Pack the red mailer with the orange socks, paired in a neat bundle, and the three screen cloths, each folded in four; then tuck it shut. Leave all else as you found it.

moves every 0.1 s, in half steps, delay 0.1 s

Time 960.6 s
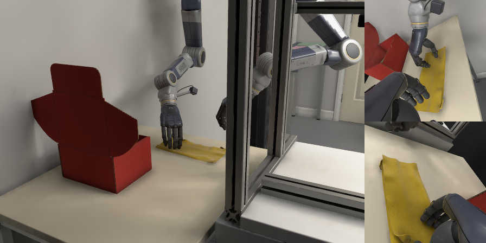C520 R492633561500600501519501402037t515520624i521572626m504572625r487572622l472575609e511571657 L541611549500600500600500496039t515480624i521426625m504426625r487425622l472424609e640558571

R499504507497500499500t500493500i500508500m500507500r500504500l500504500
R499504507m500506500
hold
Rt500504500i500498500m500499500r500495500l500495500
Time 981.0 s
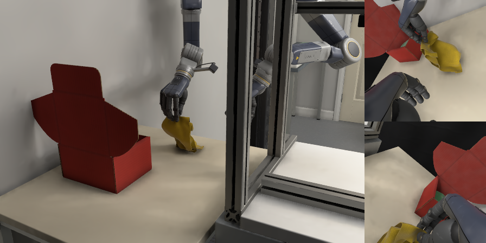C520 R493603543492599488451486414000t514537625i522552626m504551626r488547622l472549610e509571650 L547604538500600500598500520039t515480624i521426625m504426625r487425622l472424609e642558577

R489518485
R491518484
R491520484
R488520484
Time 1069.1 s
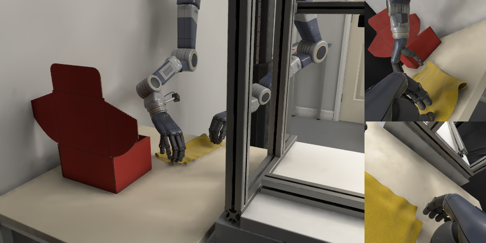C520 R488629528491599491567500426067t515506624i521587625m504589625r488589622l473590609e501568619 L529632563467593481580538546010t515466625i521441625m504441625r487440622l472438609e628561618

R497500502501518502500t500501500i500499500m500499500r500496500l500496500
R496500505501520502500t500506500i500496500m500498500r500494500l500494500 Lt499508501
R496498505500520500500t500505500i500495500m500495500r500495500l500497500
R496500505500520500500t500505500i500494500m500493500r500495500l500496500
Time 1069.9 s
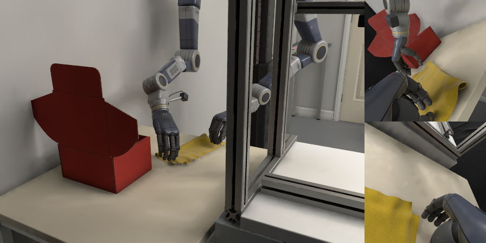C520 R486629529488599496544501410049t515515624i521577625m504580625r488578622l473579609e504569625 L529632563467593481580538546010t515466624i521441625m504441625r487440622l472438609e628561617

R496500505500520500500t500504500i500495500m500495500r500495500
R496500505501520502500t500504500i500496500m500495500r500496500l500496500
R497502504501514502500t500504500m500495500 Lt500507502
R499508503t500501500i500499500m500499500
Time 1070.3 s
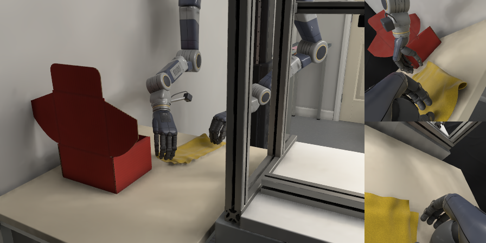C520 R485629530487599498530502405038t515520624i521572625m504573625r488572622l473574609e505570627 L529632563467593481580538546010t515466624i521441625m504441625r487440622l472438609e628561618

R501514502t500505499i500497499m500499499 Lt500507502
R500514500t499500500i500501500m500499500
R500512500t500504500i500499500m500498500
R501512502t501507499i500497500m500497500r500497500l500497500
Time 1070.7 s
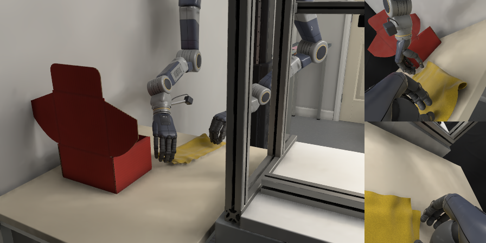C520 R485631530487599498529502404034t515522624i521571625m504571625r488571622l473573609e506570627 L529632563467593481580538546009t515465625i521441625m504441625r487440622l472438609e628561618

R501510502t500501500i500500501m500499500
R501506502t500498500i500501500m500501500r500501500l500501500
R501504502i500502500
R501506502t500497500i500503500m500502500r500503500l500503500
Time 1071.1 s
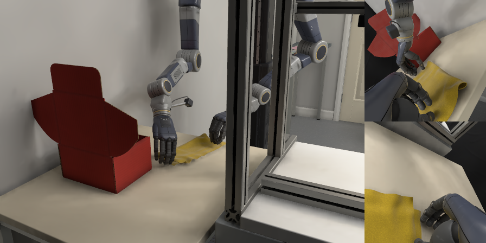C520 R485633530487599498529502404030t515524624i521569625m504570625r488570622l473572609e505570627 L529632563467593481580538546009t515465625i521441625m504441625r487440622l472438609e628561618

R499504503502494499500t500496500i500505500m500502500r500503500l500503500
R497504506502488499500t500496501i500506501r500502500l500502500
R496504505500484500500t500493501i500509501m500504500r500504500l500504500
R496504505500484500500m500502500r500502500l500502500
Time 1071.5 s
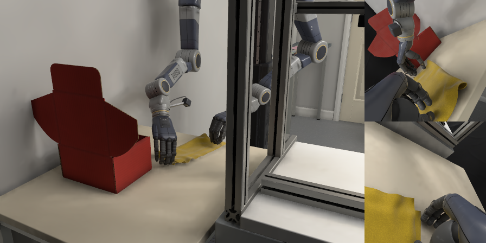C520 R484633530488599497535502406036t515521624i521572625m504573625r488574622l472575609e505570626 L529632563467593481580538546009t515465625i521441625m504441625r487440622l472438609e628561617

R496504505500484500500t500491500i501511500m500505500r500504500l500505500
R495504507500486500500t500495500i501507500m500501500r500501500l500501500 Lt499508501
R495504507500488500500t500491500i501510500m500505500r500505500l500505500
R496504505500488500500t500494500m500503500r500503500l500503500
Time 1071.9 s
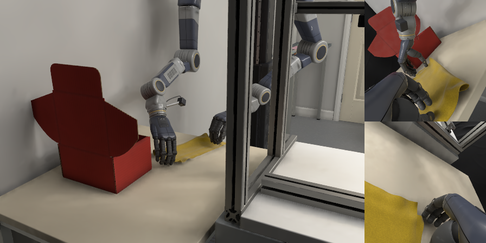C520 R483633531488599495545501410050t515514625i521581625m504577625r488577622l472579609e504569625 L529632563467593481580538546009t515465624i521441625m504441625r487440622l472438609e628561617

R497504506500488500500t500491499i500509500m500506500r500506500l500505500
R495504507500490500500l500504500
R494504506502492499500t499492499i500507499m500505500r500506500l501503500
R496504505502492499500t499493500i500506500m500505500r500505500l500504500
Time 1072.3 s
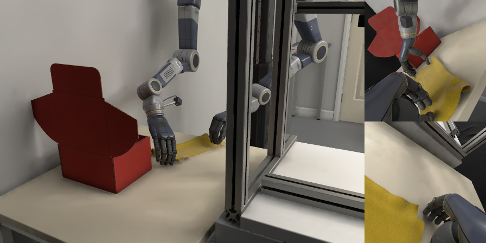C520 R482633532489599494551501414065t516506624i521589625m504583625r488583622l472585609e503569624 L529632563467593481580538546009t515465624i521441625m504441625r487440622l472438609e628561617

R496504505500490500500t499494500i500506500m500505500r500505500l500505499
R496502505500492500500t498496500i500503500
R496502505500494500500t498498500i501500500 Lt500507501
Rt498500500i500498500
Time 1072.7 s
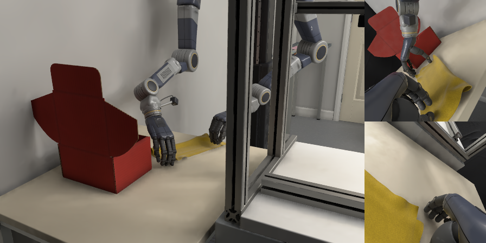C520 R481634532490599494556501417076t516500624i521595625m504588625r488588622l473588610e502569623 L529632563467593481580538546009t515465624i521441625m504441625r487440622l472438609e628561617

R499502503t498502500i500496500 Lt500507502
Ri500495500
Rt497503500i500495500
Rt497504500i500495501
Rt498504500 Lt500508502i500499500
R499498503t498504500i500496501 L504500503
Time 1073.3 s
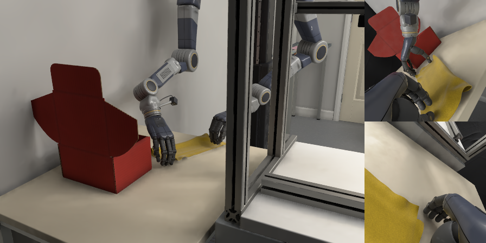C520 R481633532490599494557500418071t514503624i521590625m504588625r488589622l473588610e501569623 L529632563467593481580538546009t515465624i521441625m504441625r487440622l472438609e628561617

R499490503501500502500t500503500 L504490503m500499500r500499500l500499500
R499482503t501501500i500497500 L502482503t500507501
R503478501i500500499 L501478502
R503480501i500501500 L501476502t500497499
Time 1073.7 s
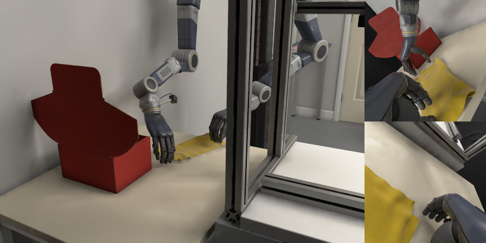C520 R481631532489599494557501418066t514506624i521586626m504588625r488589622l473588610e502569623 L529629563468593481580537546017t515473626i521440625m504440625r487439622l472438609e629560618

R501480502t501501500i500501500m500499500r500499500l499502499 L501476502t500495499i500499500m500499500r500499500l500499500
R504482507499508498500 L510474494501502497500t500496499i500498500m500498500r500498500l500498500
R510484513500520496500t501502500i500499500m500498500l499502499 L524474482503506494500t500498499
R513486515500526496500i500498500r500498500 L532472475504510491500t500501499i500497500m500497500r500497500l500497500
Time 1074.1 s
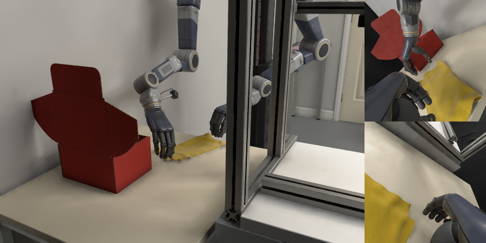C520 R481627533490599494553500415066t515507624i521587625m504587625r488588622l473586610e502569625 L531624562469593482582536546015t515469625i521439625m504439625r487438622l472436609e631559619

R515486514501526497500t500502500 L535472473504510491500t500501500i500499500m500499500r500499500l500499500
R514486517501526497500t500505500m500499500r500497500l500501499 L535472473504508491500t500504500i500496500m500497500r500497500l500497500
R513486518498528497500t500502500r500499500 L534470474505508488500t500502500i500498500m500498500r500499500l500498500
R512486516498528497500t500503500i500499500r500498500l499500499 L532470475505510488500t500504500i500496500m500496500r500496500l500496500
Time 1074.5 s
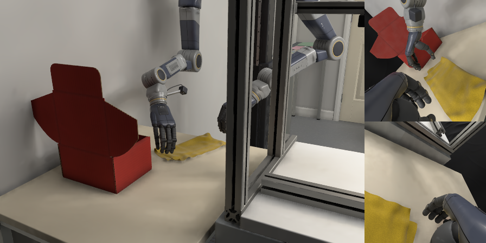C520 R484624537492600496535499406061t515510624i521586625m504586625r488585622l473585610e506571632 L538618556475596488587528541020t515471624i521436625m504436625r487435622l472433609e640557608

R512486516500526496500m500499500r500499500l499501499 L532472475504510491500t500501500i500499500m500498500r500498500l500498500
R513486515500526496500t500503500r500497500l499501498 L534472474504508491500t500504500i500496500m500496500r500496500l500496500
R514486517500526496500t500507500i500497500m500498500r500497500l499501498 L534472474503508489500t500501500i500499500m500499500r500499500l500499500
R514490517500526496500t500501500i500496500m500496500l499503498 L527478478502508492500t500503500i500497500m500497500r500497500l500497500
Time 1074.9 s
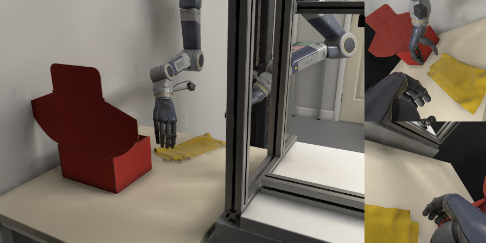C520 R487621540494600497515498401057t515513624i521585625m504585625r488583622l473583610e508572639 L546612551481598493591520535026t515474624i521432625m504432625r487432622l472430609e647555598

R514498517499528498500t500503500i500497500m500498500r500498500l500500499 L515484487502506495500i500499500m500499500r500499500l500499500
R516502516500530500500t500498500i500499500r500499500l500499500 L510490490502504495500t500502500i500498500m500498500r500498500l500498500
R516502516499530498500t500499500i500498500m500498500r500498500l500498500 L510490490502504495500
R516502516499528498500t500502500m500499500l500499500 L510490490502504495500t500502500i500498500m500498500r500498500l500498500
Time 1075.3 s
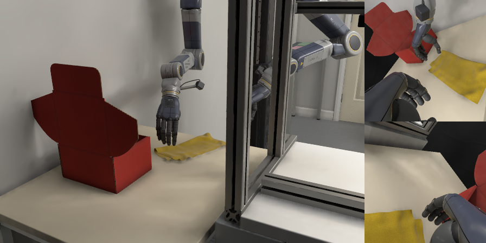C520 R490621543495600498493498400052t515515624i521581625m504582625r488581622l473583609e510572645 L549609547486599495594515531030t515476624i521430625m504430625r487430622l472428609e649553593

R516502516499528498500t500500501i500499500l500499500 L510490490502504495500
R516502516499530498500t500502500i500499500m500499500r500499500l500499500 L510490490500504496500
R516500516499530498500t499500500l500499500 L510490490500504496500t500502500i500499500m500499500r500499500l500499500
R517500518499528498500t500502500i500499500r500498500l500498500 L510492490502504495500t500501500
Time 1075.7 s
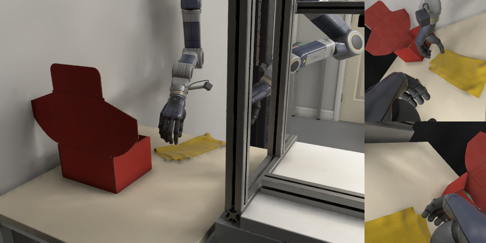C520 R494621546496600498471497404050t515516624i521580625m504581625r488580622l472582609e510571650 L552607545489599496595511528033t515477624i521429625m504429625r487428622l472426609e650553590

R516502516500528500500t500500501m500499500r500499500 L508492491502504495500t500501500i500499500m500499500r500499500l500499500
R516502516500530500500t500501500i500499500r500498500l500498500 L508490491502504495500
R516502516499530498500t500506499i500496500m500498500r500498500l500498500 L509490488502504495500t500501500i500499500m500499500r500499500l501499500e502498483
R516500516499530498500t500501500i500497500m500496500 L510490490500504496500e504498482
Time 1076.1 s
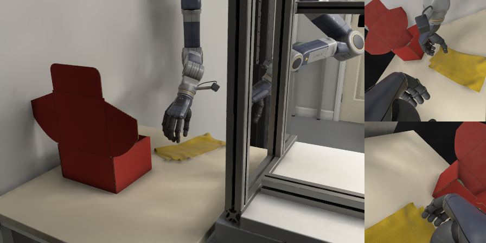C520 R497622550496600499451497413047t515517625i521579625m504580625r488578622l472580609e510571652 L554605542493600498596507526035t515478624i521428625m504428625r487427622l472425609e650553587

R516500516499528498500t500504500m500498500r500498500l500498500 L510490490500504496500t500502500i500499500m500499500r500499500l500498500e503498485
R514500517499528498500t500499500i500499500m500499500l500499500 L510488490502504495500l500499500
R516502516499530498500i500498500m500498500l500499500 L508488491502504495500i500499500m500499500r500499500l500499500
R516502516499530498500t500499500 L508492491500504496500l500499500
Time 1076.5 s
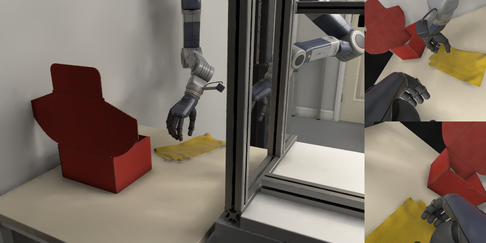C520 R501622553497600498433497425042t515520624i521576625m504577625r488576622l472578609e509571653 L556603539497600499597503523038t514480624i521427625m504427625r487426622l473424609e650552584

R514500517499528498500m500498500r500499500l500499500 L508492491500504496500
R511500512500520500500 L508492493
Rm500499500
hold
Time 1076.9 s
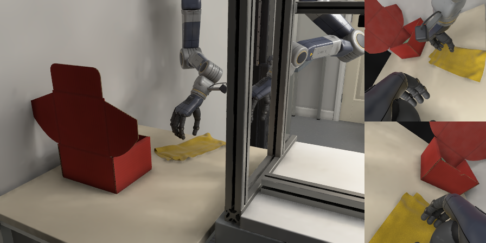C520 R503622555497600498421497438040t515519624i521574625m504575625r488575622l472577609e508572651 L558601537500600499598501520039t514480624i521426625m504426625r487426622l472423609e650552581

hold
R500508504
R504516507499498498500 L499500503502500499500
R504520507
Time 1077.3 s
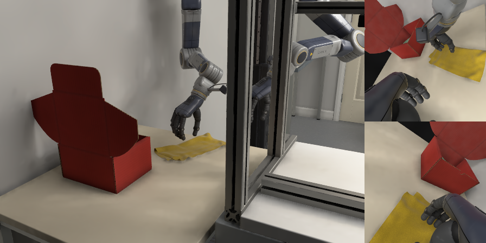C520 R503623556497600498421497438040t515519624i521574625m504574625r488575622l472577609e508572650 L558601537500600499598500520039t514480624i521426625m504426625r487426622l472423609e650552581

R504520507500496500500
R504520507
R504520507500498500500
R503518505502498499500
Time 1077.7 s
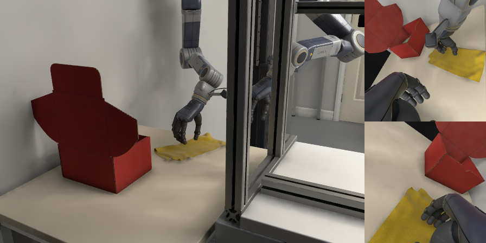C520 R504628557498600498423497436040t515519624i521574625m504574625r488575622l472577609e508571652 L558601537500600500598500520039t514480624i521426625m504426625r487426622l472423609e650552581

R503518505
R502514503
R502510503
R501508502
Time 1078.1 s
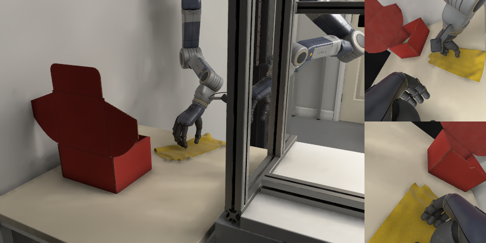C520 R505632557498600499423498436040t515519624i521574625m504574625r488575622l472577609e508571652 L558601537500600500598500520039t514480624i521426625m504426625r487426622l472423609e650552581

R499510503
R498506501
R498504501
hold
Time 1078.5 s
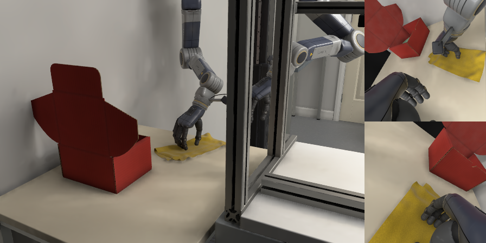C520 R505633557498600499423498436040t515519624i521574625m504574625r488575622l472577609e508571651 L558601538500600500598500520039t514480624i521426625m504426625r487426622l472423609e650552581

R499506503r500497500l500497500
Rt501505500i500497500m500499500r500494500l500494500
Rt501510498i500495499m500497499
R499506503498500501500t501511498i500495499
Rt501510498i500495499m500497499r500498500l500498500
